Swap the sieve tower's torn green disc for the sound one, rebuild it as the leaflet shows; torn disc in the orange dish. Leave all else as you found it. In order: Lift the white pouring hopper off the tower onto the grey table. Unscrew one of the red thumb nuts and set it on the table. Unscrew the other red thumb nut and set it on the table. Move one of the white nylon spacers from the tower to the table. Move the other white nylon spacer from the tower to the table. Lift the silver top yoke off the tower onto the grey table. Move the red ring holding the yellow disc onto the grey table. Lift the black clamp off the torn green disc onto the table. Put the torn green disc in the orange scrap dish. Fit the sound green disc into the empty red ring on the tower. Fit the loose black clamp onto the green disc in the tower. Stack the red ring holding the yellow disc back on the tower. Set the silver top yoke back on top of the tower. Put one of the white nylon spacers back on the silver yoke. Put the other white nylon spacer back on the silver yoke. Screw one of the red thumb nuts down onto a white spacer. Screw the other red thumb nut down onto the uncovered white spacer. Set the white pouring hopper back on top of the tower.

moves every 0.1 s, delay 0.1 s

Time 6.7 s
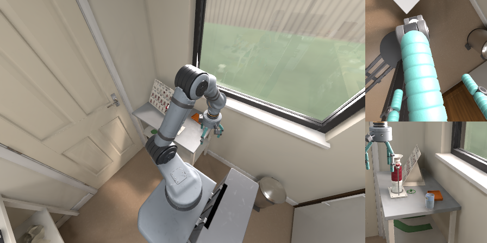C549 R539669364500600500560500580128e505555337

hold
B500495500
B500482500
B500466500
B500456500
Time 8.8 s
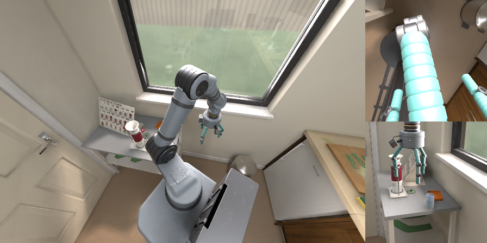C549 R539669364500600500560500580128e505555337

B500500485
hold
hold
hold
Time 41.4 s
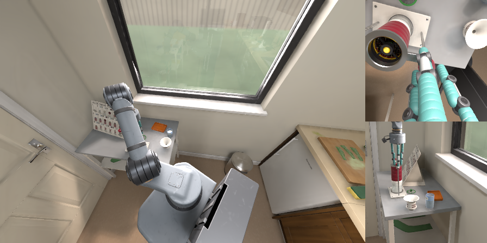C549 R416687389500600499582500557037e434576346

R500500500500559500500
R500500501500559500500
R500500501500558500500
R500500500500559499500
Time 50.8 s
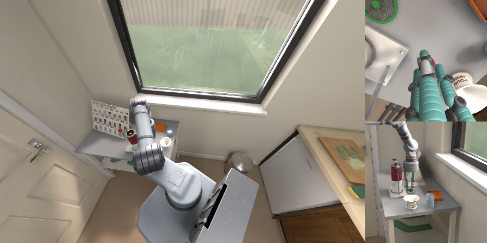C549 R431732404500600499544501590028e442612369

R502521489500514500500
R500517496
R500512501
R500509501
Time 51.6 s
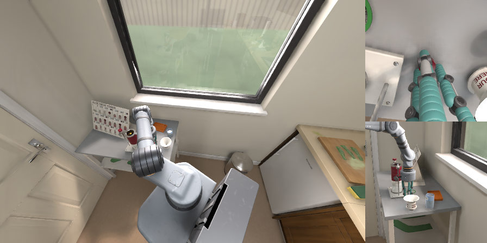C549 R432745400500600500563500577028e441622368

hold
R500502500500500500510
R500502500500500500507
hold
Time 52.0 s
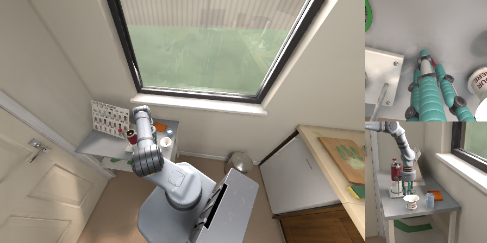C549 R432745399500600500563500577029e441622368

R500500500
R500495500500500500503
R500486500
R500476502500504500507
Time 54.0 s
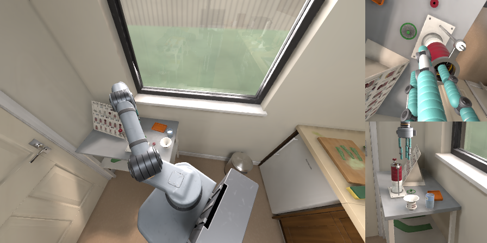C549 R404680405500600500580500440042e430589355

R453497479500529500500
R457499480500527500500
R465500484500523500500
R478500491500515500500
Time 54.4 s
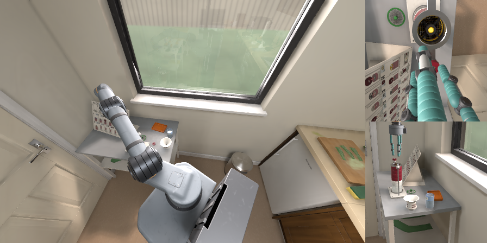C549 R383678396501600500544500410042e417596350

R490500496
R498500500500501501500
hold
hold
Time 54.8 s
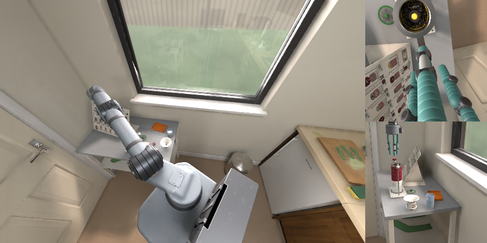C549 R378678394500600500535500406042e416598349

R500506501500519500500
R500513503499539500500e500518501
R500517502499547500500e499523500
R500516502500547500500
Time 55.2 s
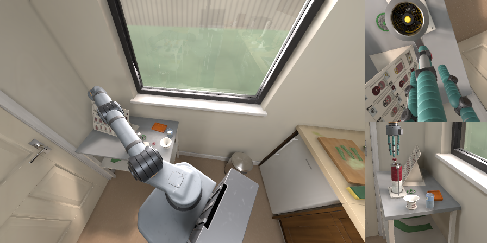C549 R378681395500600500499500400042e416603350

R500513500500546500500
R500511500500547499480
R500509500500547499500
R500506501500543500500
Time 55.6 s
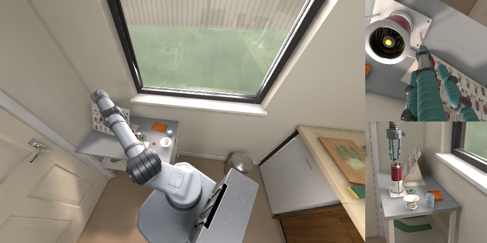C549 R378687395500600500434500425038e415610349

R500503500500527500500
hold
R500501501500501500500
hold
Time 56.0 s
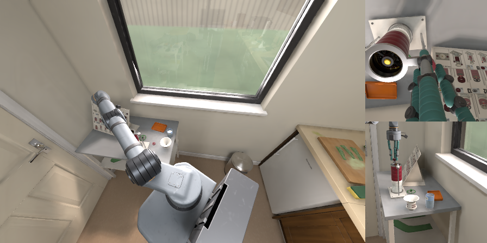C549 R378688395500600500413500450028e415611349

R500501501500500500490
R500501501500496500500
R500501501500475500500
R500501500501453500500
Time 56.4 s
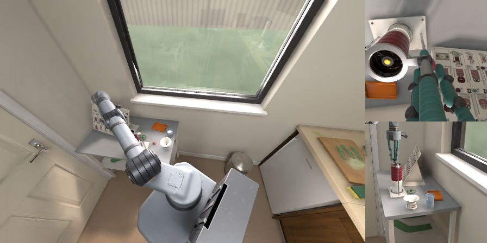C549 R378688395500600500417500445027e415610349

R500501500501444500500e499492499
R500501500500443501500
R500501501500443501500
R500501501501442501500
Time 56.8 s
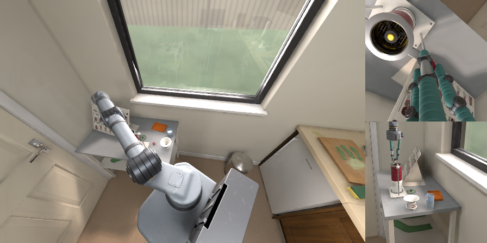C549 R378688395500600500485500401027e415606350

R500501501500442501500
R500501500500442501500
R500501501500442501500
R500501500500442501500
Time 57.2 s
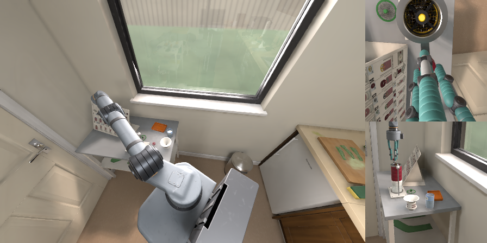C549 R378688395500600500558500418027e415603351

R500501501500443501500
R500501501500442501500
R500501501500442501500
R500501501500442501500
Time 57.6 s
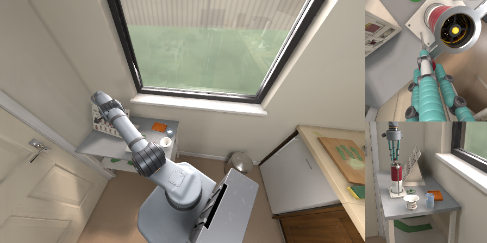C549 R378688395501600500600499503027e416599353

R500501501500443501500
R500501501499442501500
R500501501499442501500
R500501501500442501500
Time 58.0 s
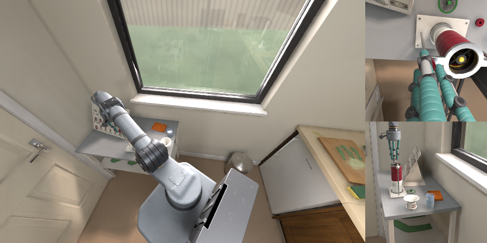C549 R378688395500600500561500579027e418598355

R500501500500442501500
R500501500499442501500
R500501501499443501500
R501501501500443501500
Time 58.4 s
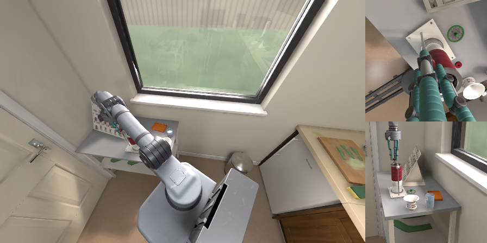C549 R378688395500600500479500598027e419597356

R500501501500443501500
R500501500500442501500
R500501500500442501500
R500501501500446501500
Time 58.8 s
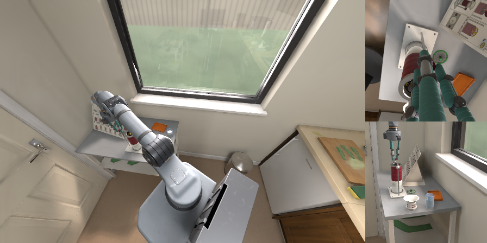C549 R378688395500600500411500547027e420597356

R500501501500467501500
R501501501499489500500
hold
hold
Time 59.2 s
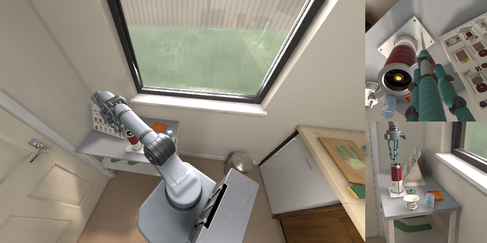C549 R378688395500600500400500507027e420598357

R500501500500525500510
R500501500500550500500
R500500501499559500500
R499499500499559500500
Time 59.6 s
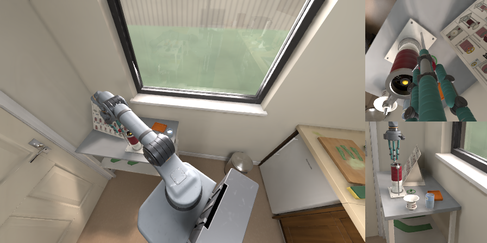C549 R379688395500600500410500543033e420597356

R500500499500559500500
R500500499500559500500
R500499500500559500500
R500500500500559499500
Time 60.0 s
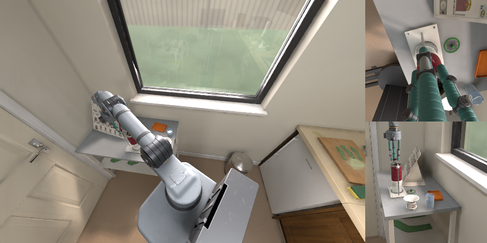C549 R379688395500600500476500597037e419597356

R500501500499559499500
R499500500500559500500
R500500500500559500500e496501493
R500500499500559500500
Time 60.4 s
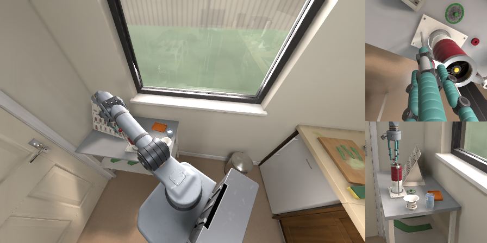C549 R379688395500600500561500579037e418597354

R500500500500559499500
R499500500500558499500
R500500501500559500500
R500500500500559500500
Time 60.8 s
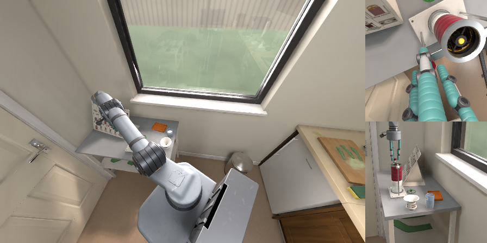C549 R379688395500600500600500502037e416599352

R500500500500559499500
R500500500500559499500
R500500501500559500500
R500500500500558500500e498511496
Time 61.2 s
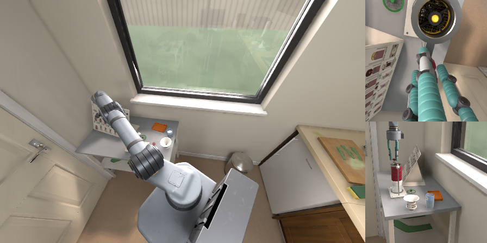C549 R379688395500600500564500423037e416602351

R500500499500559499500
R500501499500559499500
R500501500500559500500
R500500501500550500485
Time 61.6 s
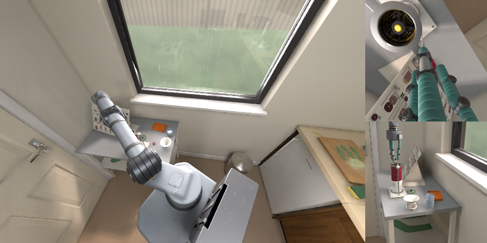C549 R379688395500600500480500402037e415607349

R500500500500509500500
R500500500500465500500
R500500500500444500500
R500500500500441500500e500494503
